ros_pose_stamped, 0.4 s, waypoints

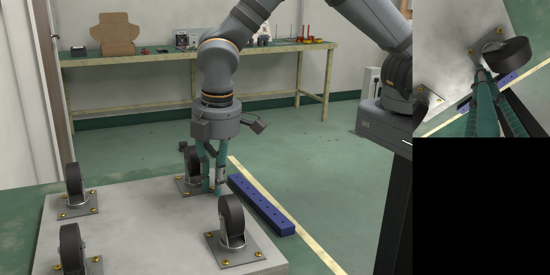R 540 -30 826, 1 -9 -100, 17 -98 9, 19. Base. Camera 754 651 1215, -26 -90 -36, -96 29 -2
pose: {position: {x: 0.5399, y: -0.0302, z: 0.8256}, orientation: {x: 0.995, y: 0.087, z: 0.002, w: 0.047}}
gripper: {position: 0.0195}
base: {forward: 0.0000, left: 0.0000, turn_left: 0.000}

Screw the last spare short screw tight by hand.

pose: {position: {x: 0.5333, y: -0.0359, z: 0.8256}, orientation: {x: 0.853, y: 0.520, z: 0.021, w: 0.040}}
base: {forward: 0.0000, left: -0.0001, turn_left: 0.000}
